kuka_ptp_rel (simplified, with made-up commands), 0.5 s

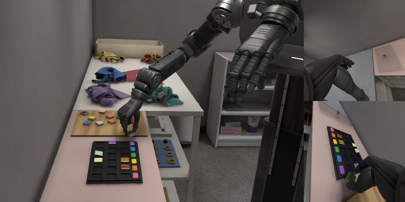R joints -47 49 17 117 41 -37 9, 316 -401 43, 0 0 -100, 100 8 0, 13, tips 13 21 105, 13 55 106, 5 38 52, -8 35 48, -18 35 43. L joints 133 40 -126 129 73 -63 91, 465 122 360, 0 0 -100, -100 0 0, 81, tips 13 10 103, 18 -89 104, 3 -90 105, -11 -90 102, -24 -88 86. Torso joints 798. Base. Camera 967 425 519, -64 -70 -32, -75 66 5

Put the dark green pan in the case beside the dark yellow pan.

R: PTP_REL {A1 14.74, A2 16.05, A3 -19.80, A4 -5.48, A5 19.05, A6 7.67, A7 -17.59}
R: GRIP(0.0)
R: SET_ring({ring_x 0.1, ring_y 0.9, ring_z -0.9})
L: PTP_REL {A1 0.06, A2 0.02, A3 0.03, A4 0.06, A5 0.04, A6 -0.04, A7 0.01}
